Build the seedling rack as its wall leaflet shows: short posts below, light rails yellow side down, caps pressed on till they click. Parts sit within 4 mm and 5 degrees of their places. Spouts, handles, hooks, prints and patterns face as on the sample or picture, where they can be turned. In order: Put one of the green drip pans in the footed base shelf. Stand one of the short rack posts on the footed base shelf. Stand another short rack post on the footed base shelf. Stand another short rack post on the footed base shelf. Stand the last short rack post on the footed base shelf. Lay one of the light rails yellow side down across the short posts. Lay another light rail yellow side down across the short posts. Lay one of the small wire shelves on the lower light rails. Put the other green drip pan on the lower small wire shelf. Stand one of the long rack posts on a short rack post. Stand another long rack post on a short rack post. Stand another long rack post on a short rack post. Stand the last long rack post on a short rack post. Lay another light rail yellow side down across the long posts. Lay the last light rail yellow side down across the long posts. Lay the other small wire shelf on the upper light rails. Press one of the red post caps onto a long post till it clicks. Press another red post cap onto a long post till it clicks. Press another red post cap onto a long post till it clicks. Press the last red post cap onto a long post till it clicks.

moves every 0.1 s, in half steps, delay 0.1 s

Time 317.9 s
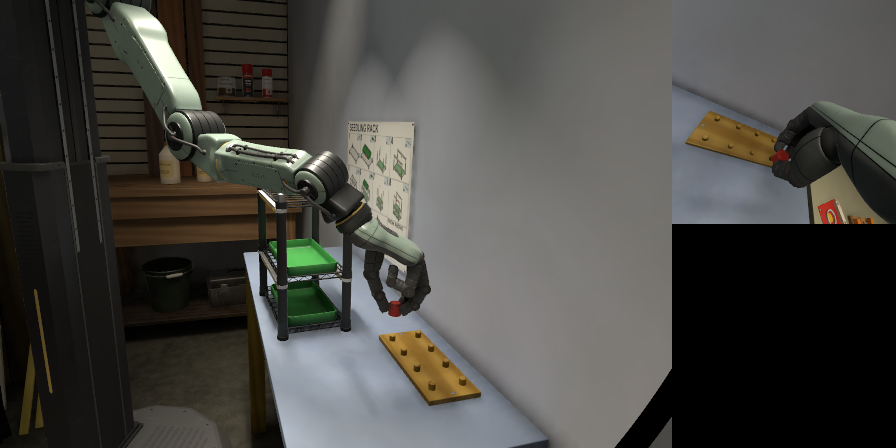C513 R527575432503600500600497500014t520540648i531572650m508573649r487551567e427506479

R467448526500510500500
R463442528502510502500
R459438530502510502500
R455432532502512502500
R452426536500514502500
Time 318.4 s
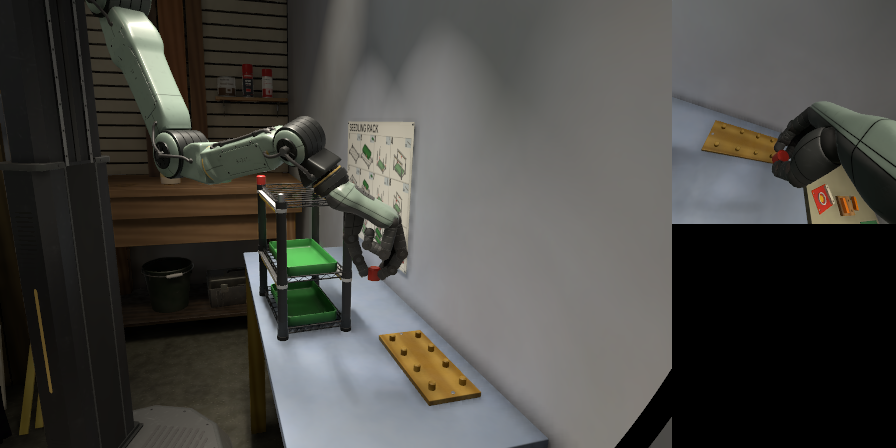C513 R519561438504600499600496491014t520540648i531572650m507573649r487551567e416516488

R448424540500514502500
R446424542502514502500
R444424543502516502500
R442428543502516504500
R438432547502516504500
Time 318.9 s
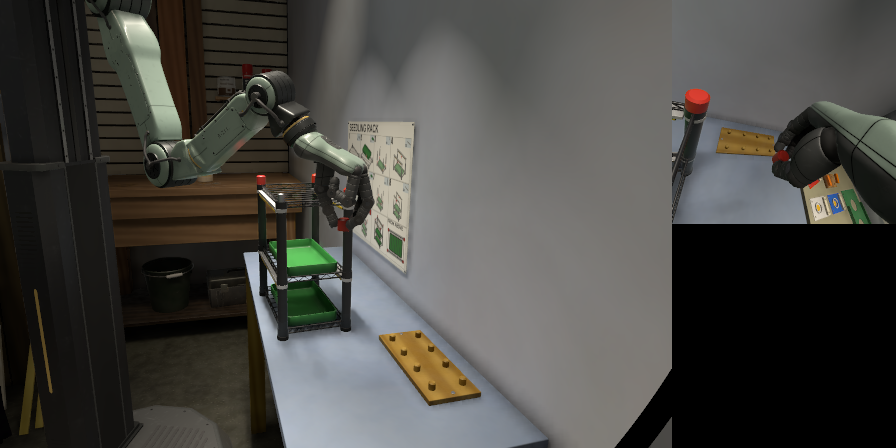C513 R503539450504600499597496476014t519540648i531572650m507573649r487551567e407522496

R436436549502516502500
R432446553502518502500
R428458557502518504500
R430478555502516504500
R436494551500514502500
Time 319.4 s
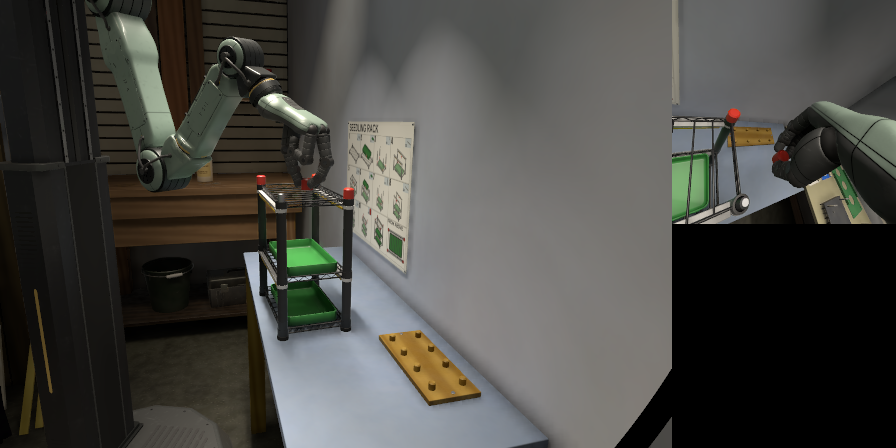C513 R484523463503600499592497460014t519540648i531572650m507573649r487551567e400526504

R450504542500512502500
R465508530502508502500
R483508515i498491497
R494504504
R500500500500500502500
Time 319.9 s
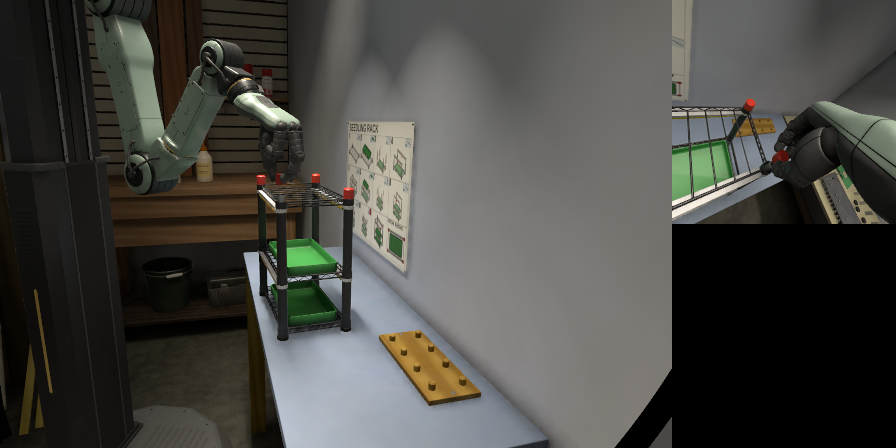C513 R472523473503600499587497451014t519540648i531572650m507573649r487551567e389529511

hold
Rt501510498i499494498m501496499
hold
hold
Rt501511497
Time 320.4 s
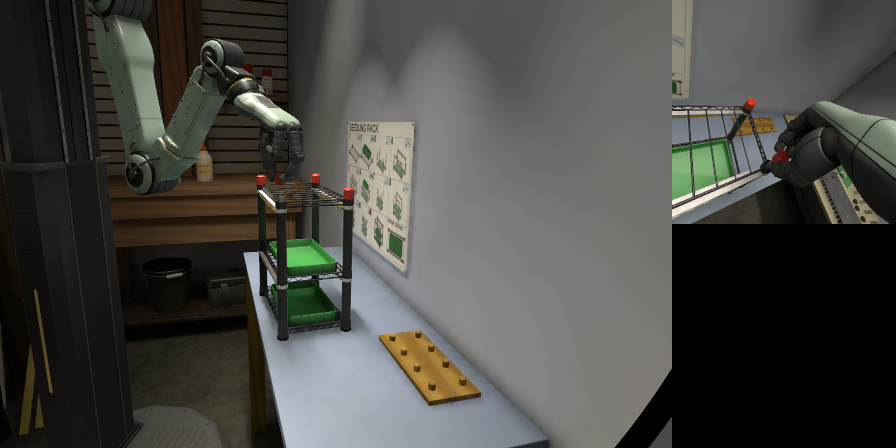C513 R472523473502600499587498451015t519539649i530572650m508574650r487551567e390528511

hold
hold
R498514498502500498500t501513496i499493497m499494498
R498526498502500496500t502519494i499490496m499491497
R498528498t502520493i498489496m499491496
R498526498m500491496
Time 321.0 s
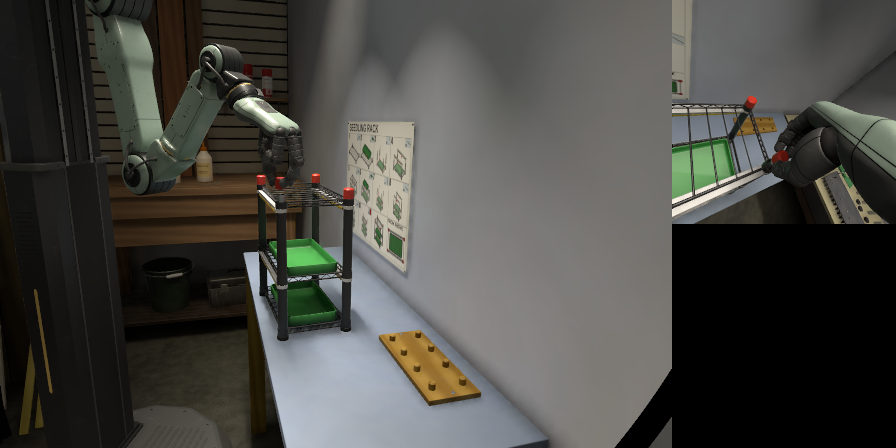C513 R472526473503600500587497451014t519539649i531572650m508573650r487551567e387529513

R500524500
R502520500
R500512500
hold
hold
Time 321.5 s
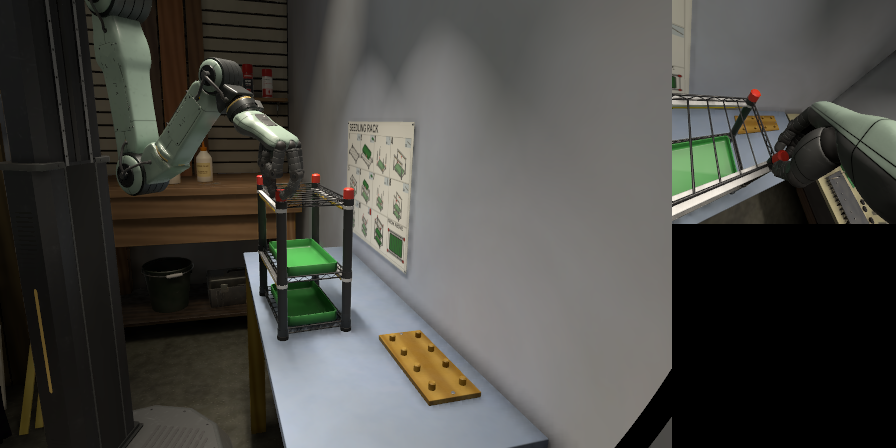C513 R472532473503600500587497451014t519540648i530572650m508573650r487551567e383529515

R500510500
R500518500
R500524500t503521493i498489496
R500528500t503524492i498487495m500490496
R500528500502500502500t503527490i498488496m499488495
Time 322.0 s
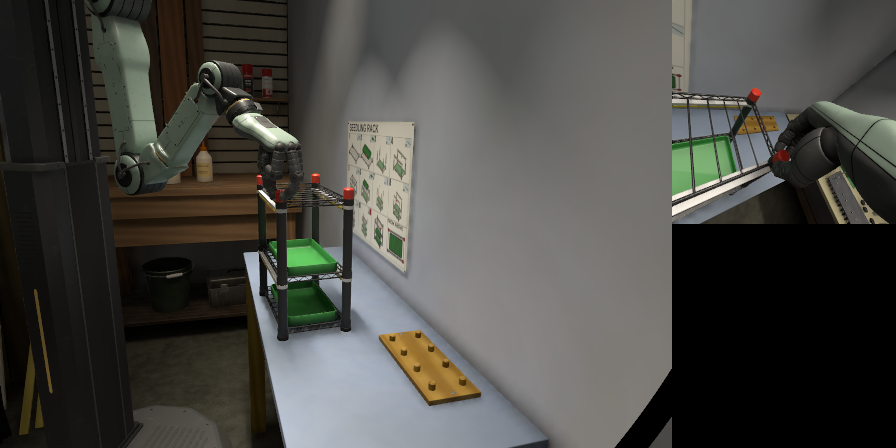C513 R472533473504600499587496451013t519540648i530572649m508573649r487551567e381529515

Rt503528489i498487496m499487495
hold
hold
hold
R500514500t502520493i498490496m500490496
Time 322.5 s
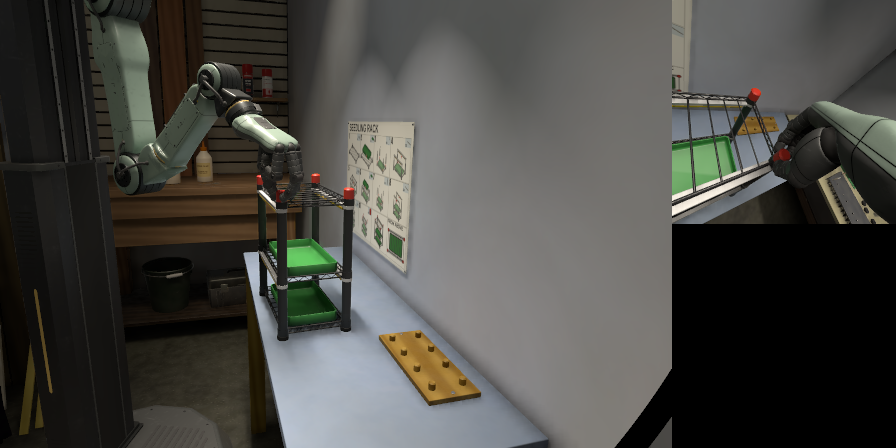C513 R472533473505600500587495451012t519541648i531572650m507573649r487551567e381530516

R500502500t501507498i499496499m500496499
R502502500t500499500i499500500m500500499
Ri500501500m500501500
Rt500499500
R498502500i500501500m500501500
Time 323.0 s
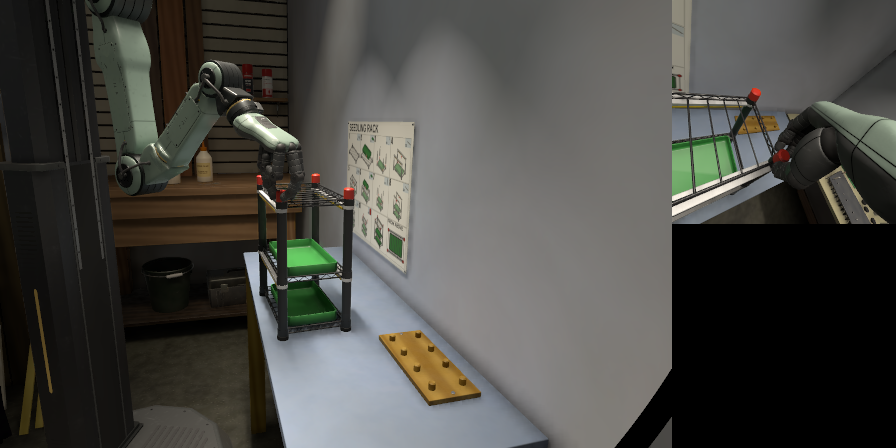C513 R472533473504600500587497451016t519539648i531574650m507574649r487551567e382530515

Rt500498500i500503500m500503500
Rt500494500i500507500m500507500r500499503
Rt500492500i500508499m501508500r500497507
Rt500494500i500504500m501504500r500497508
R500494500t500498500r500498507
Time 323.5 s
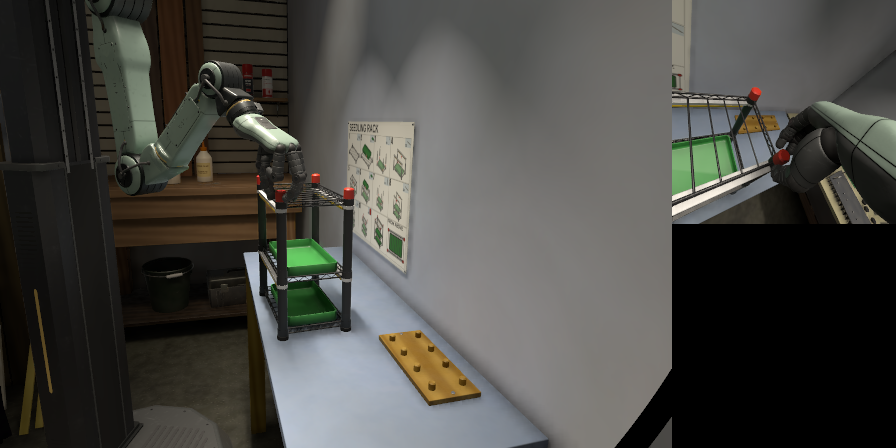C513 R472533473504600500587497451030t519532648i531581649m508582649r487549572e382530515

R500480500t500497501i500503501m500503501r500500505
R500462498t500493501i500506500m500506501r500500504
R500448492t500490500i500510500m500510500
R499444482t501489500i500511500m500511500
R498454466t501492500
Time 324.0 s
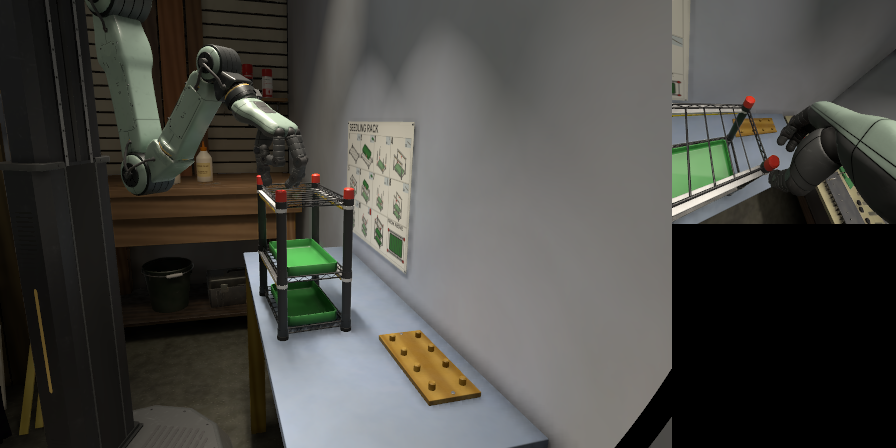C513 R472524471504600500587497451047t519523649i531589650m508589650r487548579e387529512

R496468448
R495488426t500498500
R494502410
R492514400
R491522398
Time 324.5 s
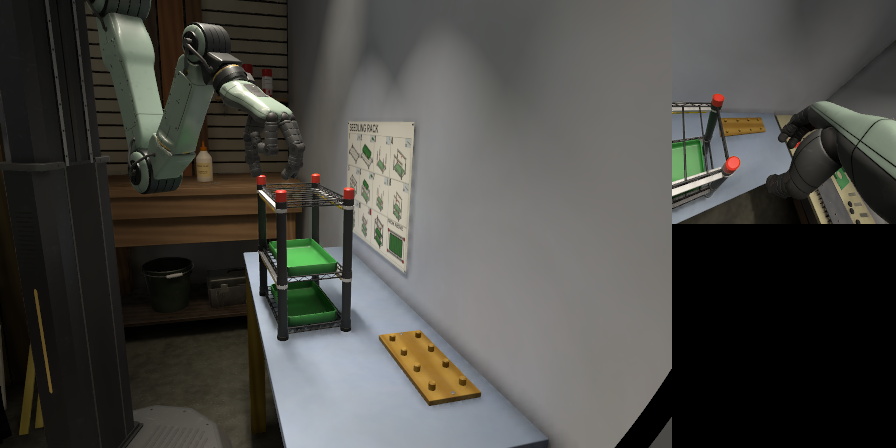C513 R471519453504600501587497451059t520517649i531595650m508595650r487548580e396526502

R494526406
R494524420
R495518442
R496512464
R499506486
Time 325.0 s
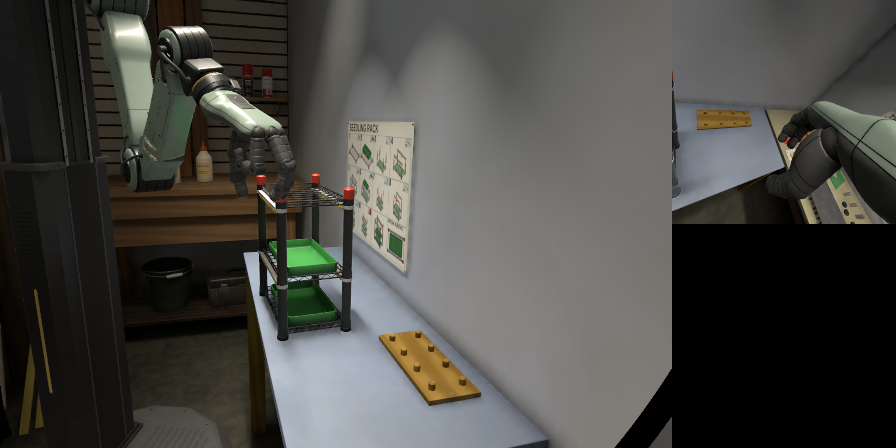C513 R469525431504600501587497451059t520517649i531595650m508595650r487548580e397524493

hold
hold
hold
hold
hold
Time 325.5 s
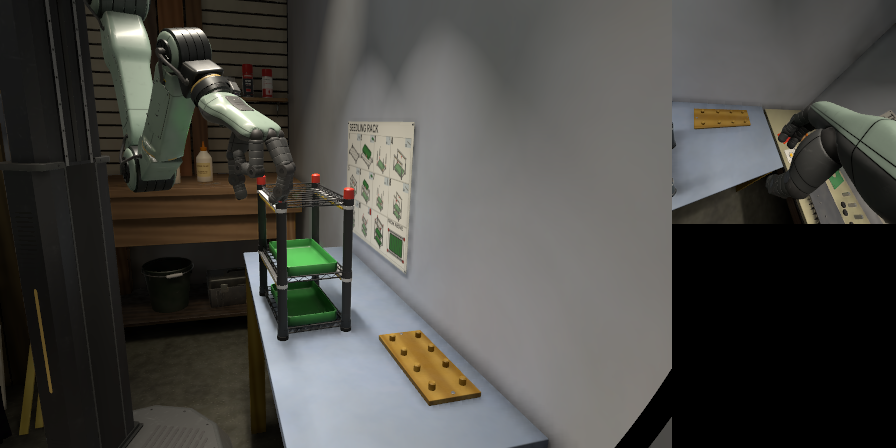C513 R469526430504600500587497451059t520517649i531595650m508595650r487548580e396524492

hold
hold
hold
hold
hold
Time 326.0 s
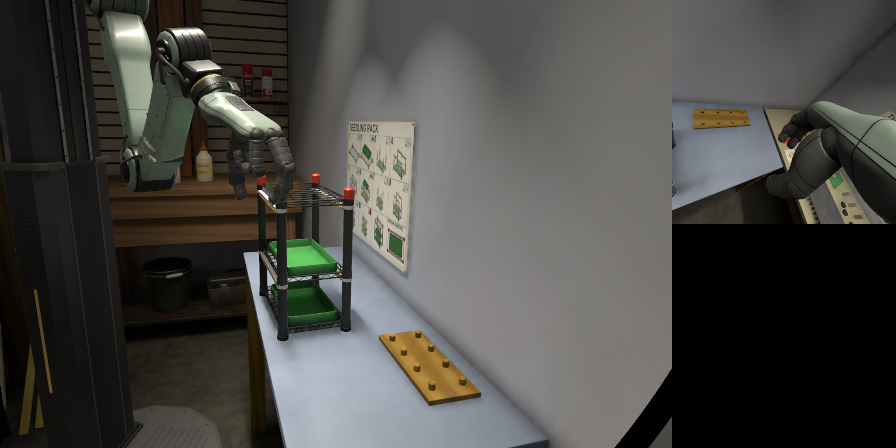C513 R469526430504600500587497451059t520517649i531595650m508595650r487548580e396524492

done
